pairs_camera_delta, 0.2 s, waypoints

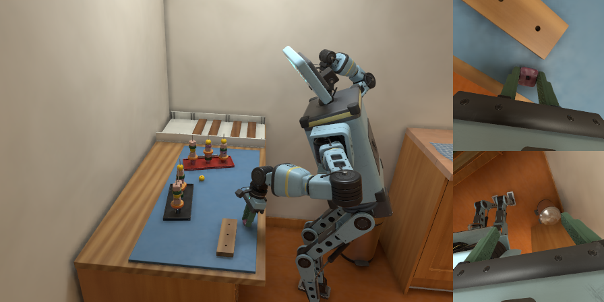R 541 -325 1949, -3 89 45, 34 -41 85, 110. L 80 275 1353, -28 89 37, -28 -45 85, 31. Base. Camera 1761, 2 -89 -45

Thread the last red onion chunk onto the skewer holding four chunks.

R: position x=+0 y=+0 z=+0 | L: position x=-2 y=-30 z=-2 grip=-3 | base forward=+0 left=+0 turn_left=+0.0
